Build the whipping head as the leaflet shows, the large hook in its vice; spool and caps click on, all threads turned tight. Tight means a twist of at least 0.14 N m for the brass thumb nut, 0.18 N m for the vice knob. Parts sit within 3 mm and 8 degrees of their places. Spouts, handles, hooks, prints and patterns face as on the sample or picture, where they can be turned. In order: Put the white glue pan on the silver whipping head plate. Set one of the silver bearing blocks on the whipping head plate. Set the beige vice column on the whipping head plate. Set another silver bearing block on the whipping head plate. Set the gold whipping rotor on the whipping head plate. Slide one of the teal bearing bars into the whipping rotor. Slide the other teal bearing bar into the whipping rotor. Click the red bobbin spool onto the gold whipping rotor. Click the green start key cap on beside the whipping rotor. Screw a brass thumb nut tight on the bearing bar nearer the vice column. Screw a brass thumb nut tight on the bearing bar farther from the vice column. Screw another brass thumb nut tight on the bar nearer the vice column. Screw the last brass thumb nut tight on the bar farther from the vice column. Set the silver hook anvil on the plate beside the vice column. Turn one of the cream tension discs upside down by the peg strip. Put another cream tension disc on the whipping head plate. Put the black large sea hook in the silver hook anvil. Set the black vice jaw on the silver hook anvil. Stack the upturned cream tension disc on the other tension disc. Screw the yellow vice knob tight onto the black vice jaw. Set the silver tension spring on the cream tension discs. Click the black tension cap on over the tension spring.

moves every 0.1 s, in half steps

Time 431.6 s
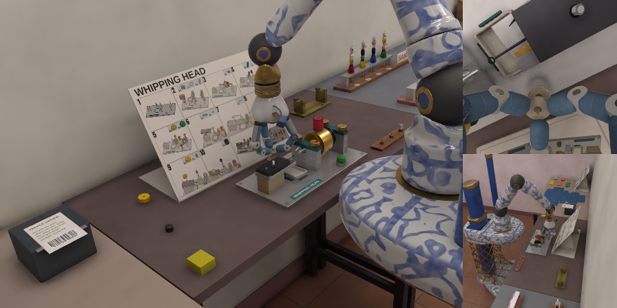C527 R510633509500600500404500526018t500481632i515508633m486508633e567513495

R500520500
R500518500
R500514500
R500510500
R500506500
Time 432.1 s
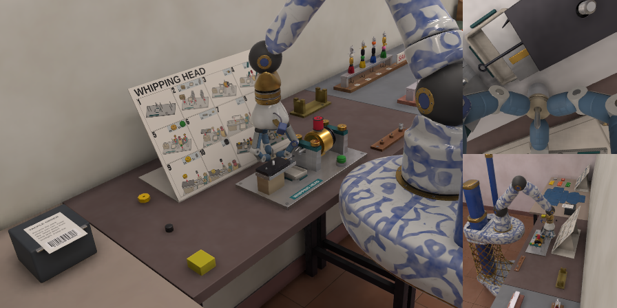C527 R510637509500600500404500526018t500481632i515508633m486508633e565514497

hold
hold
Rm503497498
Rt500502499i497498498m502497499
Rt500501499i499499499m501499499
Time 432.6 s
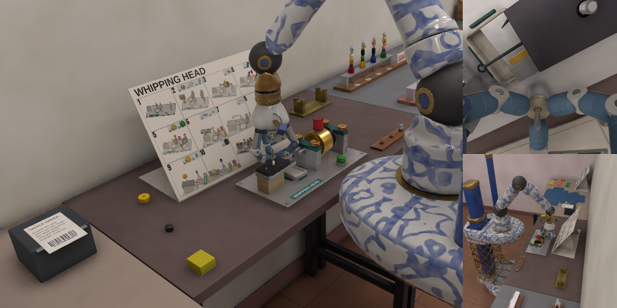C527 R510637509500600500404500526018t500481632i515507633m485507633e565515497

Rt500499500i500501500m500501500
Rt500498500i501501500m499501500
Rt500497500i502502500m498502500
Rt500494500i506504500m494504500
Rt500497500
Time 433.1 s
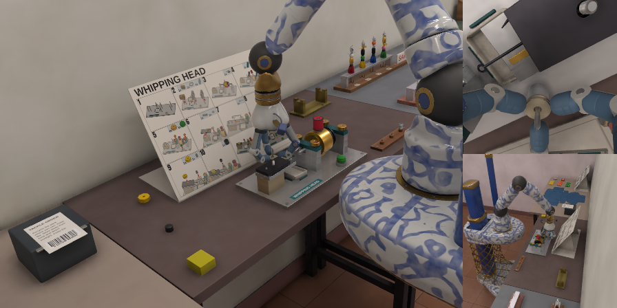C527 R510637509500600500404500526024t500478632i517509633m483509633e565515497

Rt500498500
hold
Rm499501500
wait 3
R499480498500502500500t500495500i505503500m495503500
R493458494t500494500
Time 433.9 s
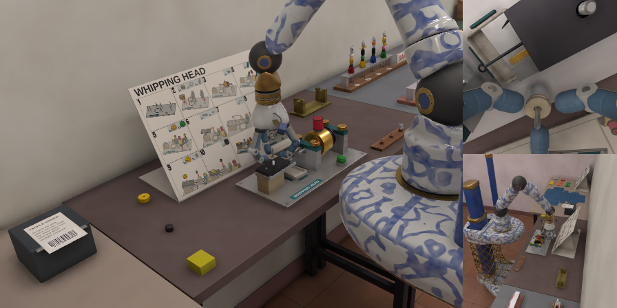C527 R510636509500600500404500527034t500475632i522512633m478513633e565514496

R478442481500504500500
R458438465500506500500
R436450445500506500500i501501500
R421468432500506500500e461504485
R415486426498506501500
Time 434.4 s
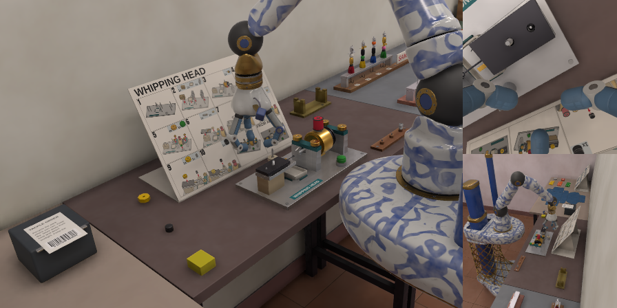C527 R498623499500600501405500531044t500470632i526515633m474515633e562510489

R413496426498508501500
R413500426500508500500
R411500425500506500500
R411498425499506502500
R413498426499508502500
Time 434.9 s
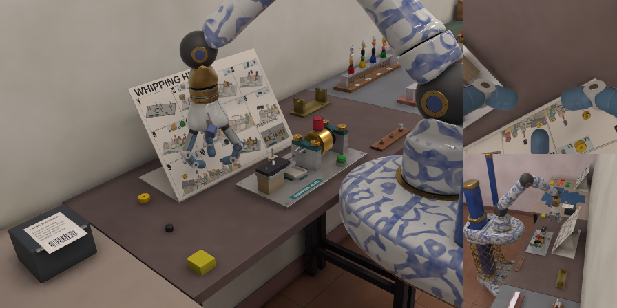C527 R475622479501600500407501537044t500470632i526515633m474515633e544517485

R411500425499508502500e432540477
R409504433499506502500e430548476
R402512448499506502500e426560475
R397520467499506502500
R398530501499508502500
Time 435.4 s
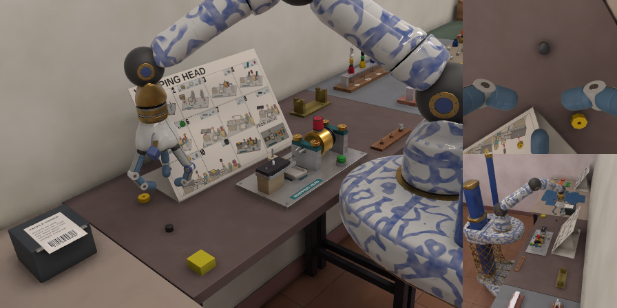C527 R450625463501600500410501543044t500470632i526515633m474515633e525532478

R405540536501508502500
R418546562501506502500
R432548579501506502500
R462538583501506502500
R491530578501506502500
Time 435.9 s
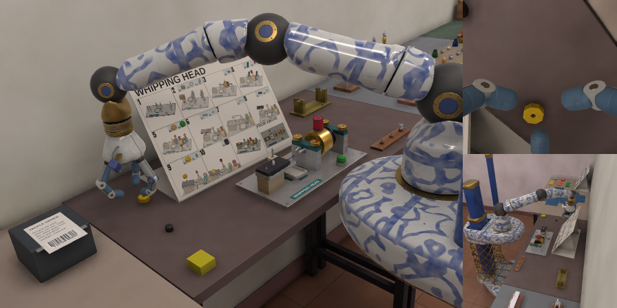C527 R431636477501600500413501549044t500470632i526515633m474515633e511557476

R510522561
R517518536499502502500
R514510516
hold
hold
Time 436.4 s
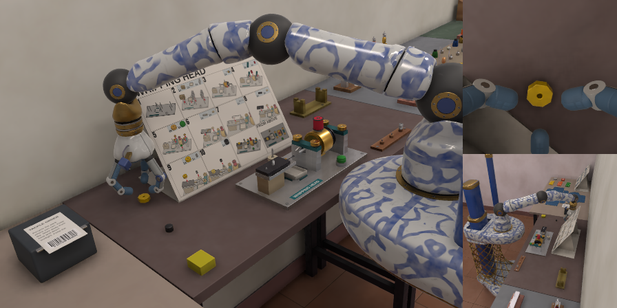C527 R434640486500600500414500550044t500470632i526515633m474515633e513557481

hold
R501514496
R500528494
R500532494
R501528498
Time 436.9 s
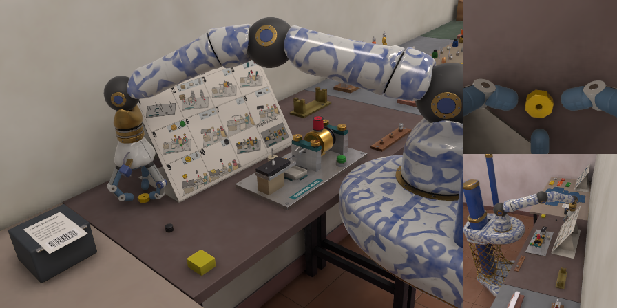C527 R434644485500600500414500550044t500470632i526515633m474515633e512559481

R502516499
R500506500
hold
Rt500501500i497498500m503498500
Rt500503500i496497500m505497500
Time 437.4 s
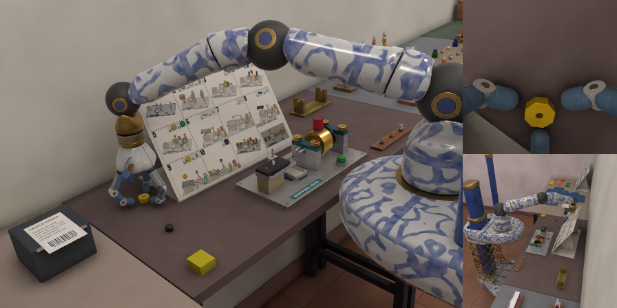C527 R434646485500600500414500550043t500470632i525515633m475515633e512560481

Ri496497500
Rt500506500i495498500m505497500
Ri495498500m505497500
Rt500504500i495498500m505497500
Rt500503500i496497500m505497500
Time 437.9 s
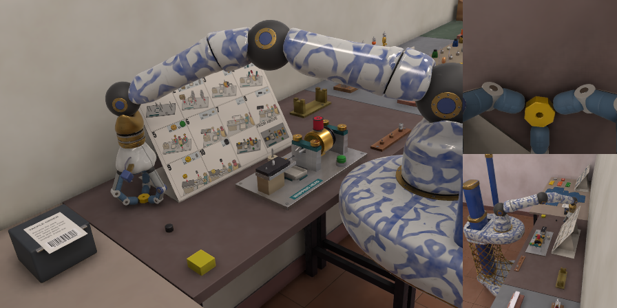C527 R434646485500600500414500550027t500476632i518511633m482510633e512560481

Rt500503500i496497500m505497500
Rt500501500i500500499m500500499
Rt500501499i496498497m504498497
Rt500504497i492496495m507496495
Rt500506496i490495494m510495493
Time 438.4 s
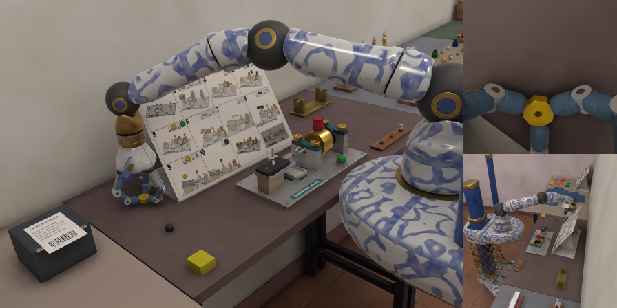C527 R434646485500600500414500550023t500478632i517509632m484508632e512560481

Rm509495494
hold
Rm509496495
hold
hold
R500488500
